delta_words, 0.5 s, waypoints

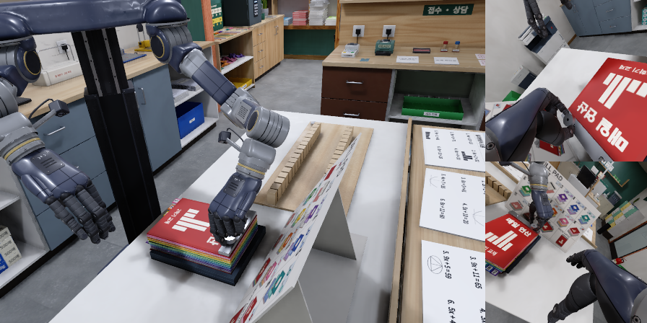R -305 361 472, 0 100 -1, 90 0 -43, 96, tips 15 -12 123, 21 106 124, 4 106 125, -13 107 122, -28 104 102. L -56 475 545, 1 100 -1, 70 0 72, 11, tips 14 -29 124, 15 -66 126, 7 -45 63, -10 -43 56, -22 -42 51. Base. Camera 562, -3 48 87, 100 6 0

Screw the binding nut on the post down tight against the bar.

R right 0 cw 1t500500500 L away 1 ccw 49 open 5t501504500i501497500m500500500r500501500l501501500 B500500500
